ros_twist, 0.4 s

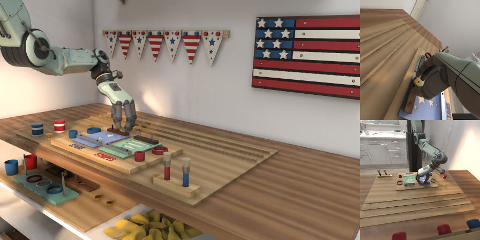R 529 277 67, 0 -3 -100, 34 -94 3, 30, tips 19 32 149, 31 81 150, 8 80 150, -13 48 79. Base. Camera 192 -825 380, 45 86 -24, 89 -45 2

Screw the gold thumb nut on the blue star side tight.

twist: {linear: {x: -0.002, y: -0.002, z: -0.001}, angular: {x: 0.00, y: 0.00, z: 1.55}}
gripper: {position: 0.030}
thumb: {thumb_x: 0.000, thumb_y: 0.000, thumb_z: 0.000}
index: {index_x: 0.000, index_y: 0.000, index_z: 0.000}
middle: {middle_x: 0.000, middle_y: 0.000, middle_z: 0.000}
ring: {ring_x: 0.000, ring_y: 0.000, ring_z: 0.000}
cmd_vel: {linear: {x: 0.000, y: 0.000}, angular: {z: 0.000}}
